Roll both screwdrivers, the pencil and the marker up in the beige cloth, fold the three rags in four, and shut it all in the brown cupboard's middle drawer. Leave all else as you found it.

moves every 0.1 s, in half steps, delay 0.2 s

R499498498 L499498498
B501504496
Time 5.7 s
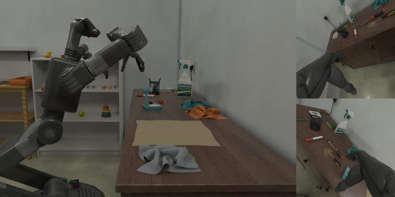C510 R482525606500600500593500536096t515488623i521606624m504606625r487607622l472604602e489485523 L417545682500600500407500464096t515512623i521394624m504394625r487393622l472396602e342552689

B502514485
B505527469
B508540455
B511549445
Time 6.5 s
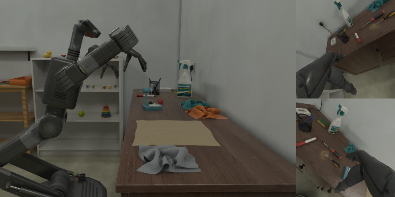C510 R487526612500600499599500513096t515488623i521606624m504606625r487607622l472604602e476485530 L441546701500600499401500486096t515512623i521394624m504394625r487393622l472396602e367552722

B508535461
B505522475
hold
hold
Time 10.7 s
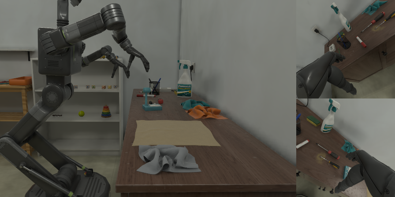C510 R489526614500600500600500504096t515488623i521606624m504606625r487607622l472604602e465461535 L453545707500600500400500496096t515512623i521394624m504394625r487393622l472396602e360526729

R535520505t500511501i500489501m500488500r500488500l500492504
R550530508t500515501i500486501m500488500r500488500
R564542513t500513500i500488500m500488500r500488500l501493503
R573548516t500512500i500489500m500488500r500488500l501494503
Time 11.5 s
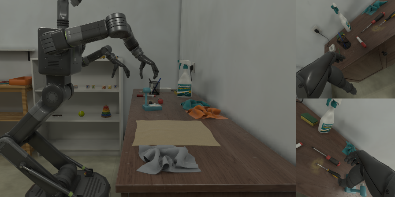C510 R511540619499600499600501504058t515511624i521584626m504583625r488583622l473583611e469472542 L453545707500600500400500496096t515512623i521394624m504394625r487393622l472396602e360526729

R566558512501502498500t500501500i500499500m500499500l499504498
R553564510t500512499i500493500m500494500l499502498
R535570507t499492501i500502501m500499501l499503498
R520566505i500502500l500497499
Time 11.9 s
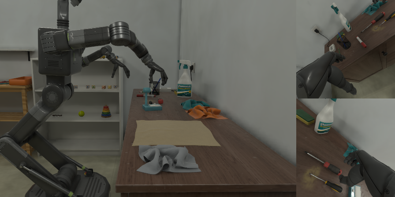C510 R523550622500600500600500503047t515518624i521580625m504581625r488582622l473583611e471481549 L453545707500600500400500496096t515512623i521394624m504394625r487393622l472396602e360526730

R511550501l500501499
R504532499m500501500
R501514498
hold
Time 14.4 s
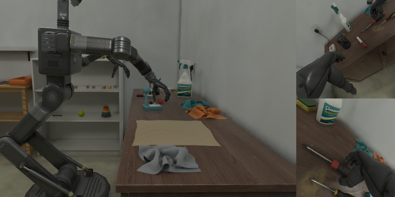C510 R526574625500600500600500504054t515512625i521581625m504581625r488582622l473584609e471496556 L453545707500600500400500496096t515512623i521394624m504394625r487393622l472396602e360526730

R500498500
hold
hold
Rt500505500i500495500m500495500r500495500l500495500
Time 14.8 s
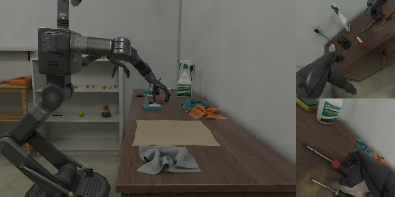C510 R526574625500600500600500504054t515512625i521581625m504581625r488582622l473584609e471496556 L453545707500600500400500496096t515512623i521394624m504394625r487393622l472396602e360526730

hold
Rt500505500i500495500m500495500r500495500l500495500
Rt500504500i500495500m500495500r500495500l500495500
Rt500504500i500495500m500495500r500495500l500495500
Rt500504500i500495500m500495500r500495500l500495500
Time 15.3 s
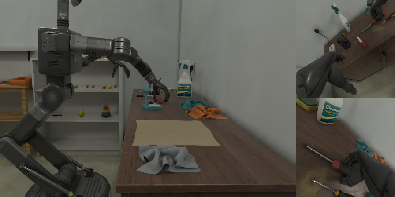C510 R526574625500600500600500504044t515517625i521576625m504576625r488577622l473578609e471496556 L453545707500600500400500496096t515512623i521394624m504394625r487393622l472396602e360526730

Rt500505500i500495500m500495500r500495500l500495500
Rt500505500i500495500m500495500r500495500l500495500
Rt500505500i500495500m500495500r500495500l500495500
Rt500501500i500495500m500497500r500495500l500495500
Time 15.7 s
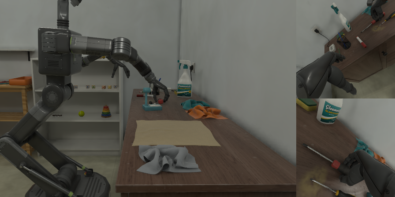C510 R526574625500600500600500504033t515522625i521570625m504569625r488570622l473571609e471496556 L453545707500600500400500496096t515512623i521394624m504394625r487393622l472396602e360526730

Rt500502500i500499500m500499500r500494500l500495500
Rt501513497i500495499m500497499l500496500
Rt502525493i500491497m500495498r500497499
Rt503532489i499486495m500492497r500496498
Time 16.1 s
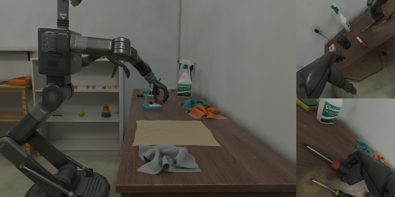C510 R526574625500600500600500504029t515523625i521566626m504567626r487565622l473565609e471496556 L453545707500600500400500496096t515512623i521394624m504394625r487393622l472396602e360526730

Rt502529490r500495498
Rt501529490i499483495m500490497l500499500
Rr501496499
hold
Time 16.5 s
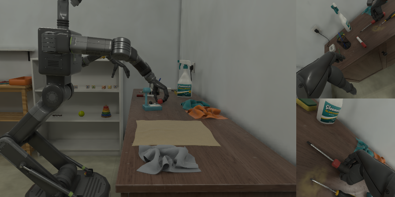C510 R526574625500600500600500504026t516526624i520567625m504567626r487565622l473564609e471496556 L453545707500600500400500496096t515512623i521394624m504394625r487393622l472396602e360526730

Rt500528490r501496499
hold
Le502512493
Le507526488
Le512536482
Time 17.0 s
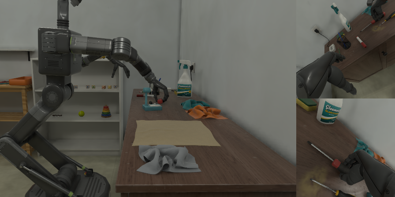C510 R526574625500600500600500504026t516526624i520567626m503566626r487565622l472563609e471496556 L453545707500600500400500496096t515512623i521394624m504394625r487393622l472396602e360526729

R499496498 L501498496t500495501i500505501m500505500r500505500l500503502e514534484
R499486498 L502498493t500490501i500510501m500511500r500511500l500508504e515526487
R499470498t499528490m501491496 L505498490t500489501i500512501m500512500r500512500l500509504e513516496
R499448496 L508498483t500488500i500512500m500512500r500512500l501508504
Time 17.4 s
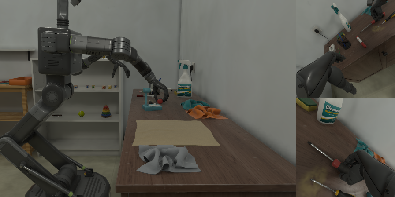C510 R526573625500600500600500504026t516526624i520567626m503566626r487565622l472563609e471496556 L454545706500600500400500496088t515505624i521402626m504401625r488401622l472401605e363532726

R499426496500498500500 L510496476t500488500i500511500m500512500r500512500l501506503
R501410496502496499500 L513494471t500488500i500511500m500512500r500512500l500509503
R501402496 L516494468t500487500i500511500m500512500r500512500l500510502
R500400494501496502500t498528490r501495498 L519496465t500496500i500501500m500501500r500505500l500508500
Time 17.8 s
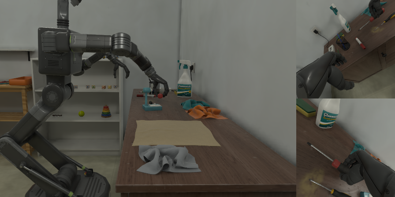C510 R526559625500600500600500505026t516526624i520567626m504567625r487565622l472563609e471489553 L456545702500600500400500496059t515490624i521417626m504416625r488416622l473413610e367532728

R499404484 L527496455500502500500t501484498i500507499m500503499r500504500l500505499
R496412466500496500500 L537496441t500499500i500504500m500504500r500503500l500496498
R496424455 L543496433t500499500m500505500l499500499
R497438453 L541498438t500496500i500503500m500501500l500502500
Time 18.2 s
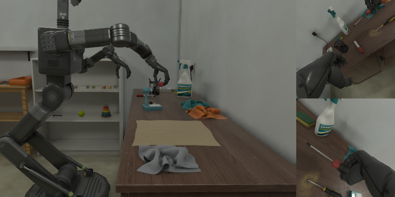C510 R526541621500600500600500507026t515526624i520567626m504567625r488565622l472563609e470478548 L462545693499600500400499497043t516481624i521424625m504422625r488422622l473417609e375525733

R497448459501498502500 L535498446t500501500i501500500m500501500l500504500
R497452461 L532498453i500499500l500502500e566478506
R495448454500496500500 L536498446i500499500e580534481
R496446443 L543500433e598574457
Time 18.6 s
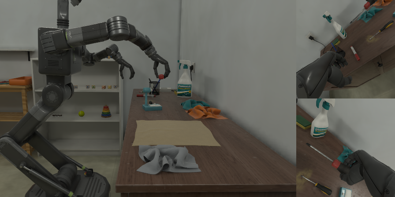C510 R525533614500600500600500508026t515526624i520567626m504567625r488565622l472563609e469472539 L468545684499600500400499497042t515481624i521424625m504423625r488423622l473421609e389514738

R496456426 L546500420
R496476414501498502500 L547502416
R498490405 L545502416
R497494403500496500500 L543502417
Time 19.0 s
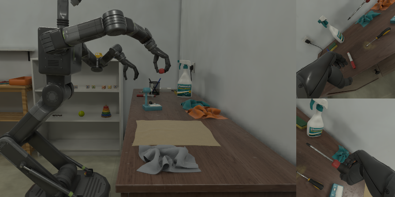C510 R525525599500600500599500510026t515526624i520567626m504567625r488565622l472563609e465468527 L478545669499600500400499497044t515483624i521424625m504424625r488423622l472421609e409528728

R497498401 L543504419
R497498401 L543504419
R497498401 L543506419
R497498403500498500500e460506432 L543504419
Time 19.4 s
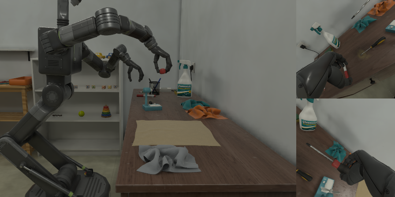C510 R525525582500600500599500512026t515526624i520567626m504567625r488565622l472563609e459470511 L486546655499600500400499497044t515483624i521424625m504424625r488423622l472421609e426536714

R497498403t498528491r500496499e457504435 L543504419
R497498403500498500500 L543504419
R497496403500498500500 L542506421
R497498401 L544506421
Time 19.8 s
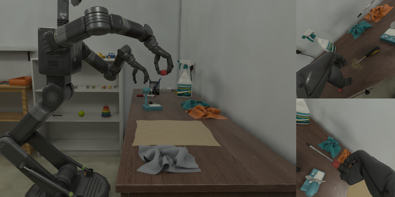C510 R525525561500600500599500513026t514525624i520566626m504567625r487566622l472563609e451471498 L496548638499600500400499497044t515483624i521424625m504424625r488423622l472421609e438538699

R497498403500498500500 L542506421
R498498407500498500500 L542506421
R497496426 L538520429
R497496447500498500500 L533538441
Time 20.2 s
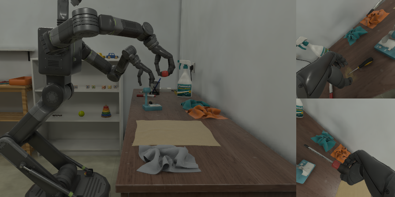C510 R525525544500600500599500514026t513525625i520566626m504567625r487566622l472563609e442474487 L504549624499600500400499497044t515483624i521424625m504424625r488423622l472421609e447538685

R497496474 L525554455
R498496492 L516560468e493514477
L510550478499500498500e494512485
L507532488e495508491
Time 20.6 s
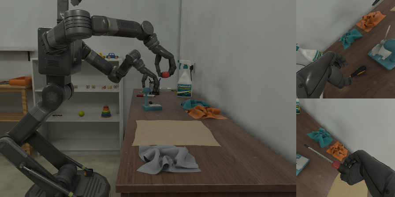C510 R525525537500600500599500515026t513525625i520566626m504567625r487566622l472563609e438476484 L509559614499600500400499497044t515483624i521424625m504424625r488423622l472421609e448540677

Rt501529490i500485495m501491497 L500516494e498506494
hold
L498500501
hold
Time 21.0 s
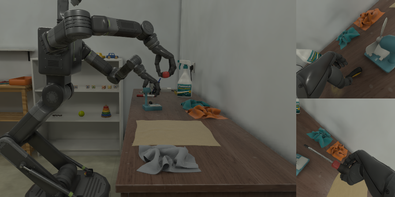C510 R525525537500600500599500515026t513525624i521566626m504567625r487566622l472563609e438476484 L510563612500600500400500497044t515483624i521424625m504424625r488423622l472421609e447541676

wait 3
R497496505 L496494501
hold
Rt502529490r500494498 L497494503
hold
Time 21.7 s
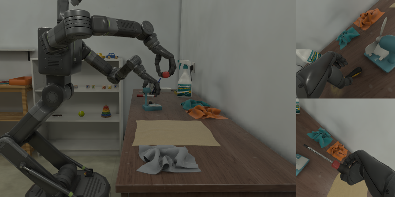C510 R525525537500600500599500515026t513525624i521566626m504567626r487566622l472563609e439476484 L510563612500600500400500497044t515483624i521424625m504424625r488423622l472421609e447541676

R497498503
hold
L499500502
L498504501
L498510501
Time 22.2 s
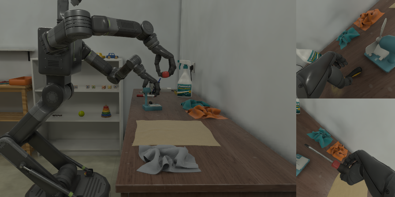C510 R524525537500600500599500515026t514525624i521566626m504567625r487565622l472563609e439476484 L510563612500600500400500497044t515483624i521424625m504424625r488423622l472421609e447541676

L498518499
L498526499
L497534497
L498536499
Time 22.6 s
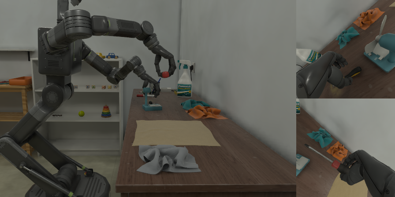C510 R524525537500600500599500515026t514525624i521566626m504567625r487565622l472563609e439476484 L510566612500600500400500497044t515483624i521424625m504424625r488423622l472421609e446542676

L498534499
L498528499
L498520499
L498512501
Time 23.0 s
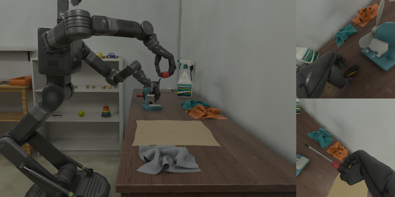C510 R524525537500600500599500515026t514525624i521566626m504567625r487565622l472563609e438476484 L510573611500600500400500497044t515483624i521424625m504424625r488423622l472421609e444545676

hold
hold
hold
Lt500496500i500504500m500504500r500505500l500504500
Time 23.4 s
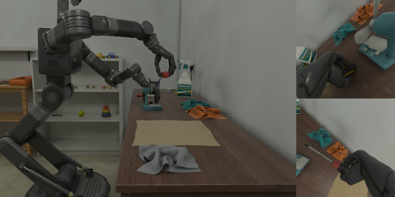C510 R524525537500600500599500515026t514525624i521566626m504567625r487565622l472563609e438476484 L510575611500600500400500497044t515483624i521424625m504424625r488423622l472421609e444546675

Lt500495500i500505500m500505500
Li500505500m500505500r500505500l500504500
Lt500496500i500505500m500505500r500505500l500505500
Rt502529490r501495498 Lt500497500i500505500m500505500r500505500
Lt500497500i500505500m500505500r500505500l500505500
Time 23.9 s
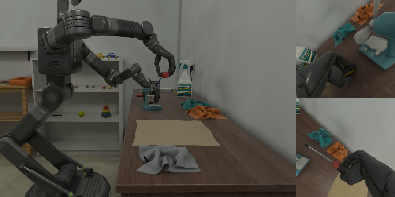C510 R524525537500600500599500515026t514525624i521566626m504567626r487565622l472563609e439476484 L510575611500600500400500497033t515478624i521430625m504429625r488429622l472426609e444545675

Lt500497500i500505500m500505500r500505500l500505500
Lt500496500i500505500m500505500r500505500l500505500
Li500505500m500505500r500505500l500505500
Lt499496500i500505500m500505500r500505500l500505500
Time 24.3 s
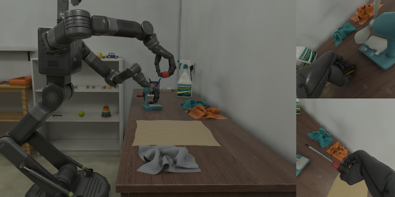C510 R524525537500600500599500515026t515525625i521566626m504566625r487565621l472563609e439476484 L510575611500600500400500497023t516474624i521436625m504436625r488436622l472432609e444545675

Lt500501500i500501500m500505500r500505500l500506500
Lt500501500m500505500r500505500l500506500
Lt501492498i500505498m500501499r500505500l501506500
Ri500484494r501496499 Lt501483496i499509498m500501499r500503500
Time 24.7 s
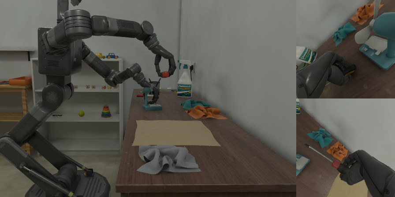C510 R524525537500600500599500515026t515525625i521566626m504566625r487565621l472563609e439476484 L510575611500600500400500497020t515474625i521438626m504440626r488441622l472438609e444545675

Lt502476493i499512496m500503498
Lt501478493m500504498r500504498
Lt501478493i500514495m500506497l500501500
hold
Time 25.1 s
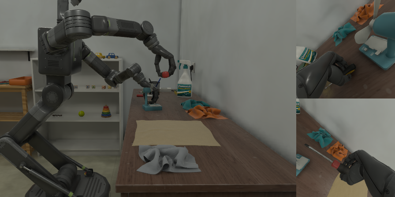C510 R524525537500600500599500515026t515525625i522566625m504567625r488566621l472563609e439476484 L510575611500600500400500497017t516471624i521438626m504440625r487444622l473443609e444545675

Lm500505498
hold
hold
L497488503
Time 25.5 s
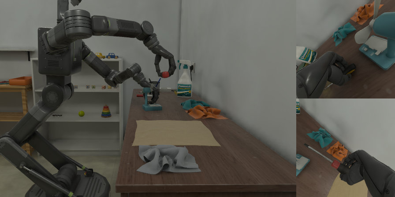C510 R524525537500600500599500515026t515525625i522566625m504567625r488566621l472563609e439476484 L510575611500600500400500497017t516471624i522439626m504441625r487445621l473444609e444545675

L497478505
L498456507
L498440509
L497420511e524470505
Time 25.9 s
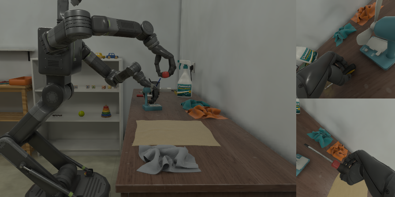C510 R524525537500600500599500515026t515525625i522566625m504567625r488566621l472563609e439476484 L510570611500600500400500497017t516471624i522439626m504441625r487445621l473444609e444545676

L498412513498498501500e526464505
L498408521e527462509
L498410530
L499414540t500478493
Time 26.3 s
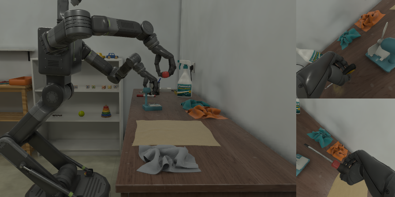C510 R524525537500600500599500515026t515525625i522566625m504567625r488566621l472563609e438476484 L510556614500600499400500496017t516471624i522439626m504441625r487445621l473444609e449538677

L500416544
L499418548
Rt503529490 L499418548
L499426546
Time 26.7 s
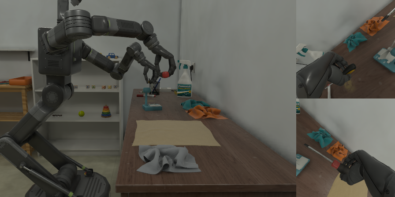C510 R524525537500600500599500515026t515525625i522566625m504567625r488566621l472563609e438476484 L510538623500600499400500496017t516471624i522439626m504441625r487445621l473444609e452532681

L498436538
L498452530e510468520
L499468519e507470519
L499484511
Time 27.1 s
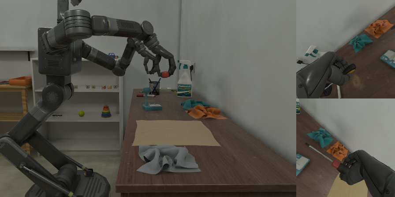C510 R524525537500600500599500515026t516525625i522566625m504566625r488565621l472563609e438476484 L510527629500600499400500496017t516471624i522439626m504441625r487445621l473444609e455526684

hold
Lt499478493i498515495
hold
hold
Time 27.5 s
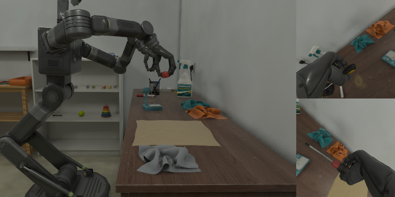C510 R524525537500600500599500515026t516525625i522566625m504566625r488565621l472563609e438476484 L510526630500600499400500496017t516471624i521439626m504441625r487445621l473444609e455523686

B500498500
B500493500
R498496501 B500486500
Rt501528490 B500478499
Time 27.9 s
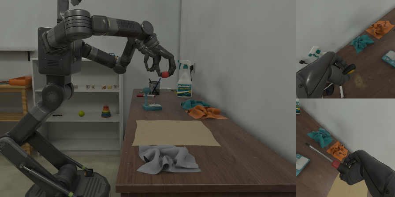C510 R524525536500600500599500515026t516525625i522566625m504566625r488565621l472563609e438476483 L510526629500600499400500496017t515471624i520439626m503441625r487445621l473444609e455523685

B500471499
B500464499
B500458499
B500452498
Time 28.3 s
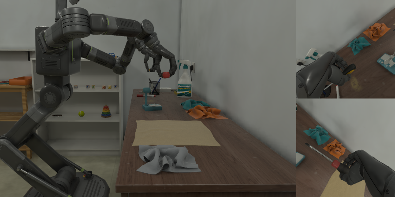C510 R525525523500600500599500515026t516526624i522566625m504567625r488565621l472563609e439476472 L511526615500600499400500496017t515471624i520439626m503441625r487445621l473444609e456523673

B500447498
B500443498
B500440498
B500438498
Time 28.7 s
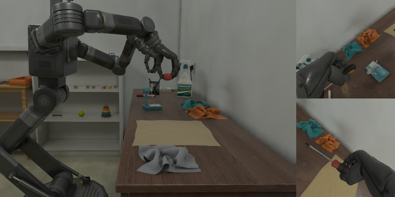C510 R525525499500600500599500514026t516526624i522566625m504567625r488565621l472563609e439476449 L512526591500600499400500497017t515471624i520439626m503441625r487445621l473444609e457523651

Lt498478493m501504499r501502499 B500435498
B500434498
B500435498
B500436498
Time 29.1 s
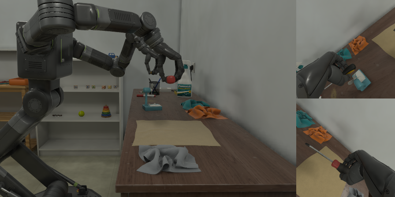C510 R526525474500600500599500514026t516526624i522566625m504567625r488565621l472563609e439476422 L513526566500600499400500498017t514471624i520439626m504441625r487444622l473444609e458523623

B500437498
Rt500528491 B500439498
B500443498
B500448498
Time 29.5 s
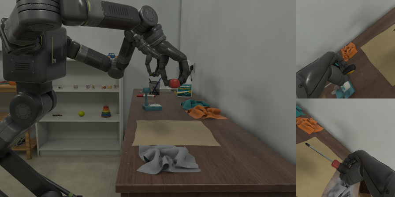C510 R526525443500600500599500513026t516525624i522566625m504567625r488565621l472563609e439476395 L513526535500600500400500498017t514471624i520439626m504441625r488443622l473444609e459523596

B500453498
Lt501478493 B500458499
B500464499
B500472499
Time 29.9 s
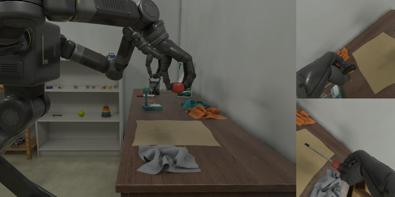C510 R526525425500600500599500513026t515525625i522566625m504566625r488565621l472563609e439476374 L514526517500600500400500499017t514471624i520439626m504441625r488443622l473444609e460523575

B500478499
B500486500
hold
hold
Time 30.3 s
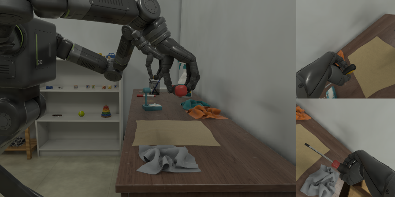C510 R526525414500600500599500513026t515525625i522566625m504566625r488565621l472563609e439475364 L514526507500600500400500499017t514471624i520439626m504441625r488444622l473444609e460523565

hold
hold
hold
hold
